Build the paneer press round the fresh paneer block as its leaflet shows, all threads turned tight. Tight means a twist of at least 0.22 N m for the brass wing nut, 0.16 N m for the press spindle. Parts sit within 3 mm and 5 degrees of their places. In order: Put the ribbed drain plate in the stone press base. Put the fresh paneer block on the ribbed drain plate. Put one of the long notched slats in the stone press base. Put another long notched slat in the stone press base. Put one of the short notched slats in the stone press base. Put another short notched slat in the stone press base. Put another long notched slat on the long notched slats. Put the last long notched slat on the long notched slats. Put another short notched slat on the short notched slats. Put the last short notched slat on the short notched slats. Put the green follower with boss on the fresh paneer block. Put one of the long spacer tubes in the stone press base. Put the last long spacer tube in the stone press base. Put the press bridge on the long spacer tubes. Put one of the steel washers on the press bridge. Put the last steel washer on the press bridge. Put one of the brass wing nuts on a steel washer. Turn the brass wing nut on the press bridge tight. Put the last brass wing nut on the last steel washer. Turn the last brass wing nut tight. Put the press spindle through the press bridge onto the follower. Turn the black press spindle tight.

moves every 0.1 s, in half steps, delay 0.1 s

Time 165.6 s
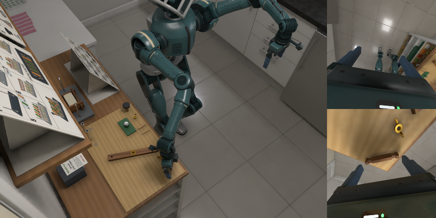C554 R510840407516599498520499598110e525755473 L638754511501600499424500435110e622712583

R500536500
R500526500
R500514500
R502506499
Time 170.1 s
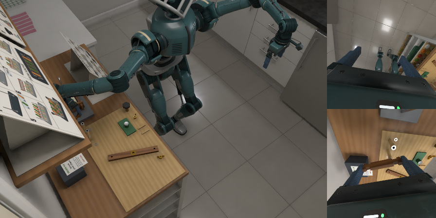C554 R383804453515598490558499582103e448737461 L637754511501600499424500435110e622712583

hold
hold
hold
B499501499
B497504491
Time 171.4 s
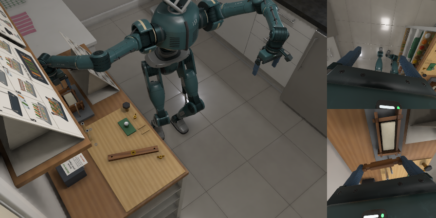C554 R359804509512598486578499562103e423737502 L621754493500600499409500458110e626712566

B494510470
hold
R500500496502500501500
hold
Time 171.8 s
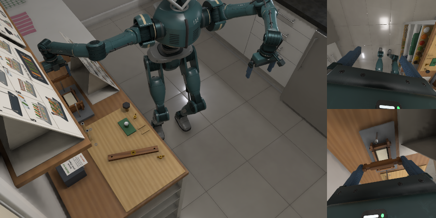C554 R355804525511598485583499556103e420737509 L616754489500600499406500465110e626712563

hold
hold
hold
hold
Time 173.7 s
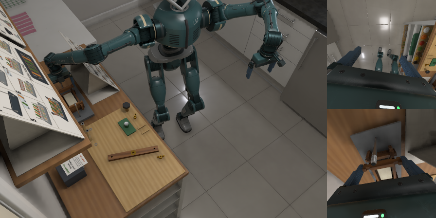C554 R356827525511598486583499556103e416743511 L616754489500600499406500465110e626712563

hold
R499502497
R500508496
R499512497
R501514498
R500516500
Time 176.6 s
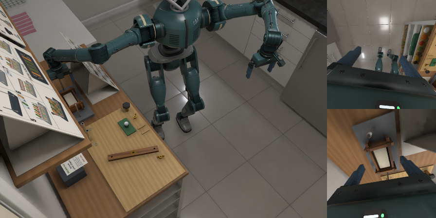C554 R362811516509599486586499550091e427736504 L616754489500600499406500465110e626712563

R574448420503522502460
R579450419503522502460
R583450421506522501500
R586452427506522501500
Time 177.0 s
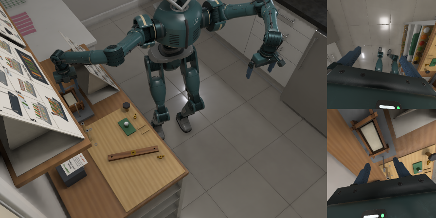C554 R378800500505599489593499536055e449731495 L616754489500600499406500465110e626712563

R588456431504522500500
R590476437504522500500
R590500441504522500500
R588530444505522499500
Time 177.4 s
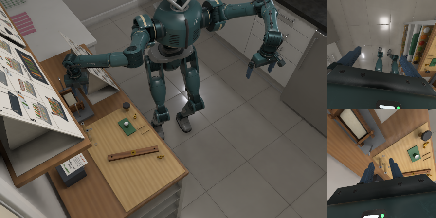C554 R397795487502600492598500520042e471731492 L616754489500600499406500465110e626712563

R587552449505520499500
R588570456504520500500
R591576463504520500500
R593578471503518499500
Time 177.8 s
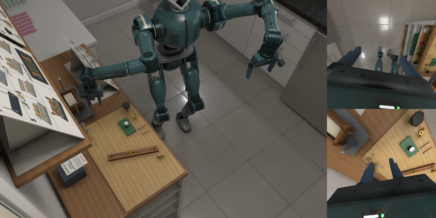C554 R416808477501600495600499506042e488740492 L616754489500600499406500465110e626712563

R595576476503518499500
R598576483504518500500
R599574485505518499500
R589568489504516498500
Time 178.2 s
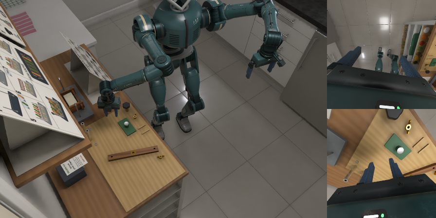C554 R436824473500600499600500492042e505749497 L616754489500600499406500465110e626712563

R577558491503514499500
R556542495503510499500
R537526496501508498500
R515512497
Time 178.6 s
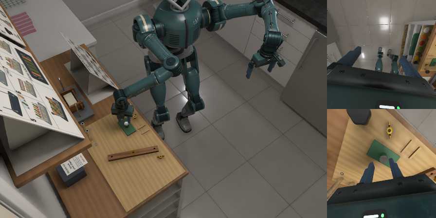C554 R448833472501600501599499484042e513753501 L616754489500600499406500465110e626712563

hold
R500500500
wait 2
R500508500
R500518500
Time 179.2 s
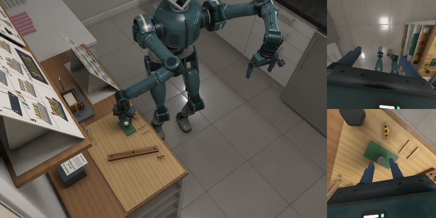C554 R449834472501600500599499484042e513754501 L616754489500600499406500465110e626712563

R499530502
R499534502500502500500
R500532500
R500528500
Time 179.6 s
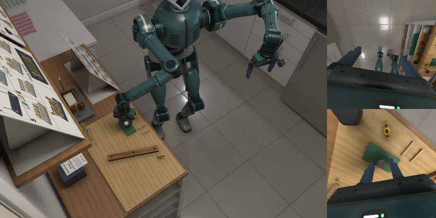C554 R449841472501600500598499483042e512757501 L616754489500600499406500465110e626712563

R500518500
R500510500
hold
hold
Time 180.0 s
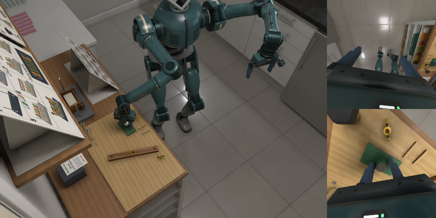C554 R449843472501600500598499483042e512759500 L616754489500600499406500465110e626712563

R498500499499500502460
R498500499499500502460
R500500500502500501460
hold
R500500500500500500500
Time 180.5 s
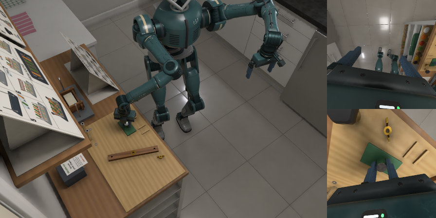C554 R449843472500600501598500483025e512759501 L616754489500600499406500465110e626712563

hold
hold
hold
R500494500
R499486502
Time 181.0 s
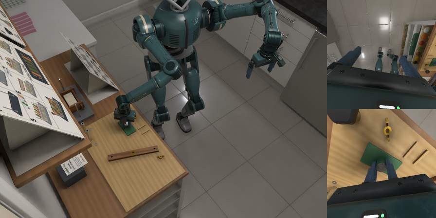C554 R449843472500600500598500483025e512759501 L616754489500600499406500465110e626712563

R494464503
R487442506
R478416510
R471398513
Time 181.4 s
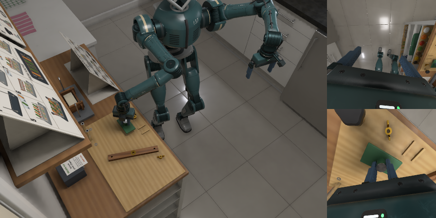C554 R447834473500600500598500483025e512753501 L616754489500600499406500465110e626712563

R465388517
R459386518e477432496
R450394522
R440404528
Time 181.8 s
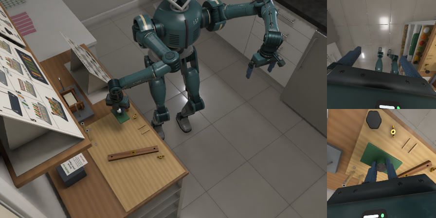C554 R439811476501600500598499483025e508739500 L616754489500600499406500465110e626712563

R426426536
R414448540
R401474547
R392488551500502500500
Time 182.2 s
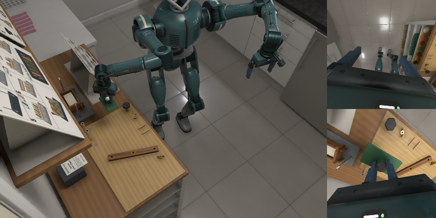C554 R423797484501600500598499483025e494732495 L616754489500600499406500465110e626712563

R387498552
R387500552
R387502552
R388506553e388496502
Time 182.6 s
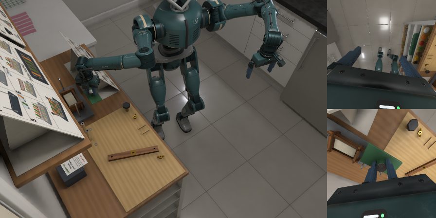C554 R400797495502600500598498482025e471731492 L616754489500600499406500465110e626712563

R395518550
R401534547
R411558541
R422578535
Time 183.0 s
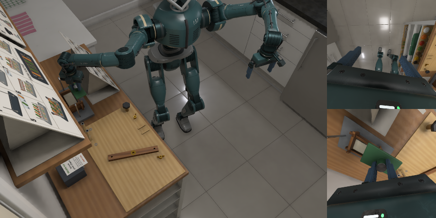C554 R378802505501600500598499482025e448734494 L616754489500600499406500465110e626712563

R438584527
R454576520
R470558512
R482538508
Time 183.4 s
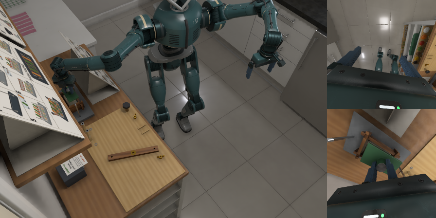C554 R366818511501600500598499482025e435742497 L616754489500600499406500465110e626712563

R491518504
hold
R501500498500502500500
hold
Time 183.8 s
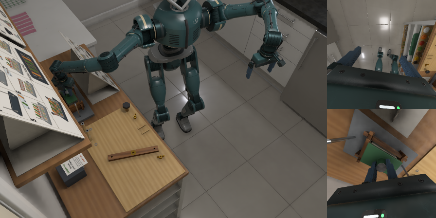C554 R364822511501600500598499482025e434743498 L616754489500600499406500465110e626712563

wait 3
R500500500
R500504500
R500512500500502500500
R500516500
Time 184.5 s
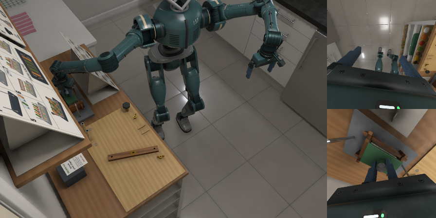C554 R364822511501600500598499481025e434744498 L616754489500600499406500465110e626712563

R499518502
R499518502
R500520500
R501518498
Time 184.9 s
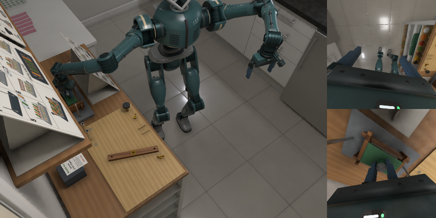C554 R364826511501600500598499480025e433745498 L616754489500600499406500465110e626712563

R500514500
R502508501
R500504500
hold
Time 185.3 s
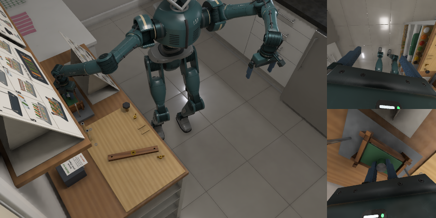C554 R364829511501600500598499480025e433746498 L616754489500600499406500465110e626712563

R500500500
hold
R500500500500500500511
hold
hold
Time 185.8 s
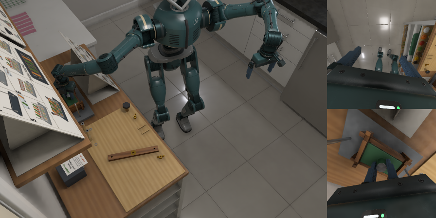C554 R364829511501600500598499480036e433746498 L616754489500600499406500465110e626712563

hold
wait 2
R500492500
R500480500
R502462501
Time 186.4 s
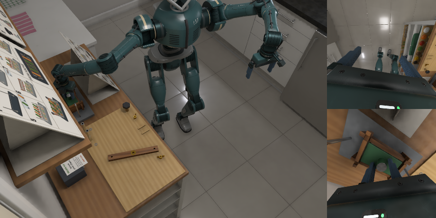C554 R364827511501600500598499480036e433746498 L616754489500600499406500465110e626712563

R504448498500502500500
R508434486500506500500
R514428471500510500497
R526432451500518500500
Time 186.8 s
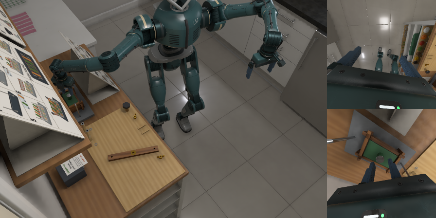C554 R366814508501600500597499476034e438740497 L616754489500600499406500465110e626712563

R538440434500526500500
R548454417500532500500
R552470406500536500500
R555490400501538498500
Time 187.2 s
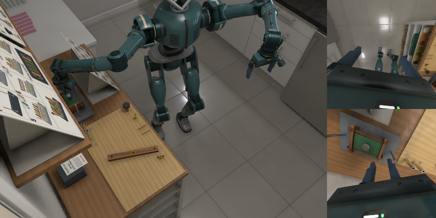C554 R375804492500600500590500456033e450738493 L616754489500600499406500465110e626712563

R555508400501540498500
R552530406500538500500
R547548414498534499500
R540558426498528499500
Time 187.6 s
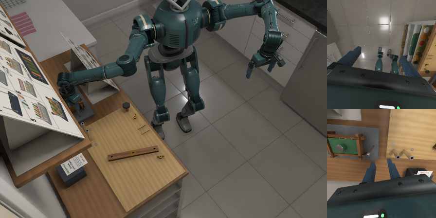C554 R386810473500600501575500434033e458744490 L616754489500600499406500465110e626712563

R532558440500524500500
R522546457500518500500
R515530474498510499500
R507514488498504499500
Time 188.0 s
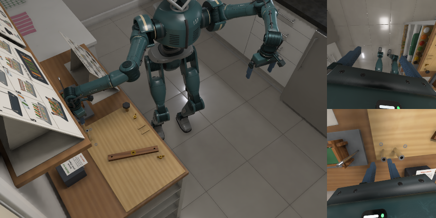C554 R391819463501600501565500424033e460750489 L616754489500600499406500465110e626712563

hold
hold
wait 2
R500508500
R500520500
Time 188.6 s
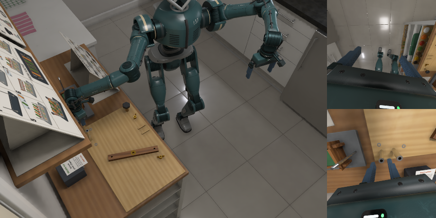C554 R392820463501600501565500424033e460750489 L616754489500600499406500465110e626712563

R500534500
R500542500
R500540500
R500534500499500502500
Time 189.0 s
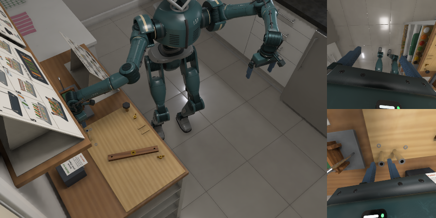C554 R392827463501600501565500424033e459755489 L616754489500600499406500465110e626712563

R501522498
R501512498
hold
R499502502
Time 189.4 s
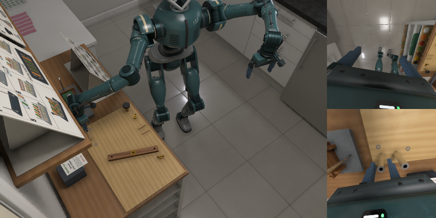C554 R392831463500600501565500424033e459756489 L616754489500600499406500465110e626712563

R500500500500500500467
R500500500
hold
hold
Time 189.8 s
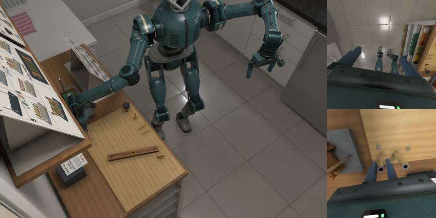C554 R392831463500600501565500424018e459756489 L616754489500600499406500465110e626712563

hold
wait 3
R500496500
R500488500
R500472500
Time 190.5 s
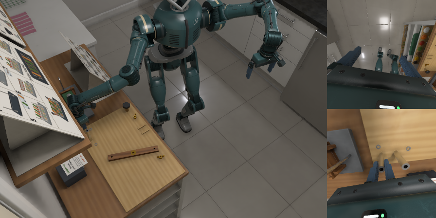C554 R391831463500600500565500424017e459756489 L616754489500600499406500465110e626712563

R500456500
R499438502
R500426504
R492418514500502500500
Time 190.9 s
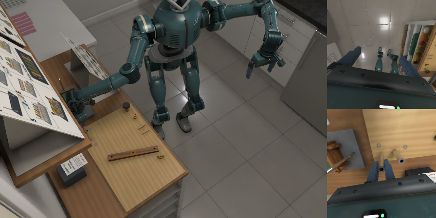C554 R391820463500600500565500424017e461749489 L616754489500600499406500465110e626712563

R484416528
R473416547501502498500
R464418562501502498500
R455420573500504500500
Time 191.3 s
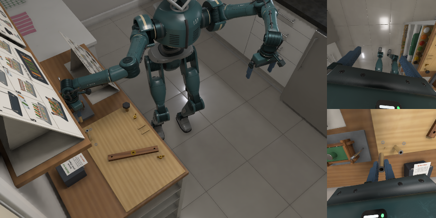C554 R387803470501600500564500423017e459740490 L616754489500600499406500465110e626712563

R452426579500504500500
R448442586500504500500e458458520
R444460592500504500500
R440476599500504500500
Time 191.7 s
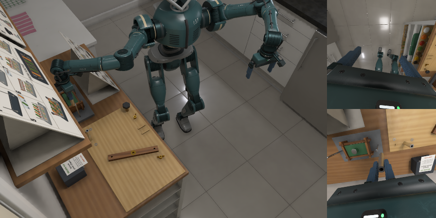C554 R377789487501600500562499421017e450731494 L616754489500600499406500465110e626712563

R438490603502504501500
R437500605502506501500
R437508605
R437514605500504500500
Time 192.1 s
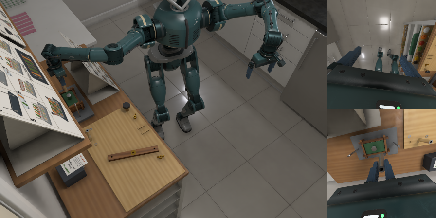C554 R364787508501600500559499419017e437730500 L616754489500600499406500465110e626712563

R438520603500504500500
R444522592502504501500
R452520579501504503500
R465514556
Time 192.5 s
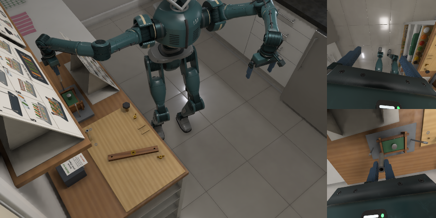C554 R352791528501600500557500418017e423733508 L616754489500600499406500465110e626712563

R479510536500502500500
R491504516
R497502505
hold
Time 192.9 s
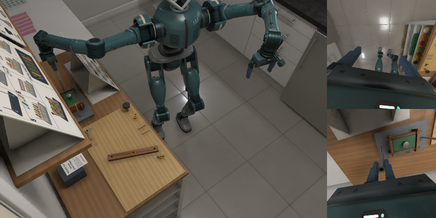C554 R348793535501600500556499417017e419734511 L616754489500600499406500465110e626712563

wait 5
R500502500
R500506500
R500510500
R500512500
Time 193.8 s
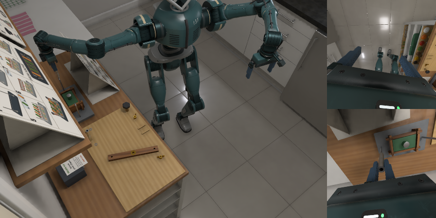C554 R348794535501600500556500417017e419734511 L616754489500600499406500465110e626712563

R500512500
R500508500
R500506500
hold
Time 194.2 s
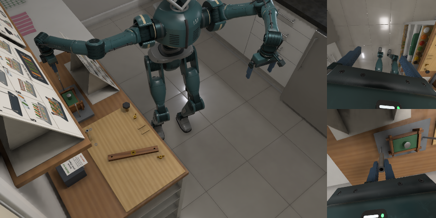C554 R348796535501600500556500417017e419735511 L616754489500600499406500465110e626712563

hold
hold
R502514501
R500530500
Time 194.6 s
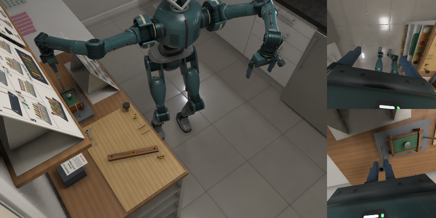C554 R348797535501600500556500417017e419735511 L616754489500600499406500465110e626712563

R500550500
R500564500
R500582500
R500578500
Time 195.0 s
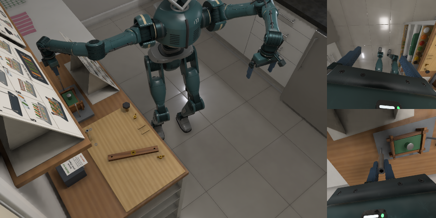C554 R348808535500600500556500417017e417738511 L616754489500600499406500465110e626712563

R502570501
R502568501
R501560498
R501546498
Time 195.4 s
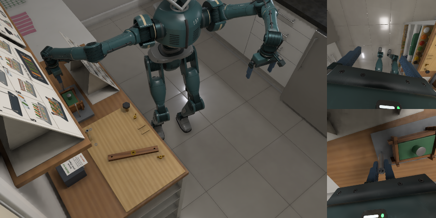C554 R348822535501600500556500417017e415742513 L616754489500600499406500465110e626712563

R501526498
R502512501
hold
hold
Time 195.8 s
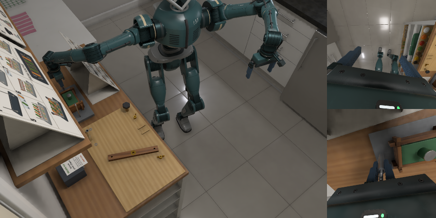C554 R348828535501600500556500417017e414743513 L616754489500600499406500465110e626712563

hold
R503496499
R503494499
hold
R503496502499500502500
R503502502
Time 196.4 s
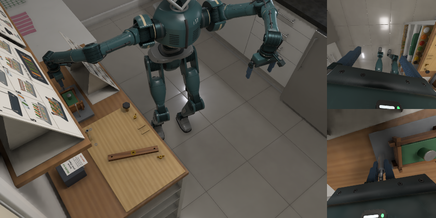C554 R348827535501600500556500417017e414743513 L616754489500600499406500465110e626712563

R503504502
R504508500
R504508500
hold
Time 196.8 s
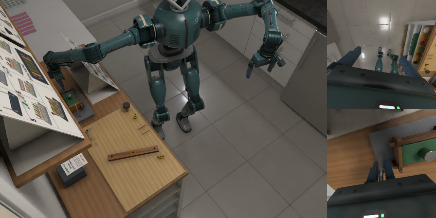C554 R348828535500600500556500417017e414743513 L616754489500600499406500465110e626712563

hold
hold
R504502500500500500510
R504502500500500500507
hold
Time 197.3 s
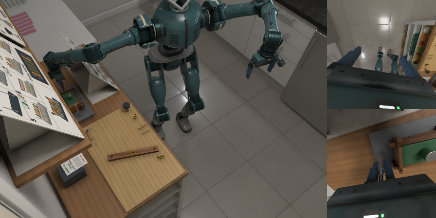C554 R348829535500600500556500417021e414743513 L616754489500600499406500465110e626712563

hold
hold
hold
R500490500
R500476500
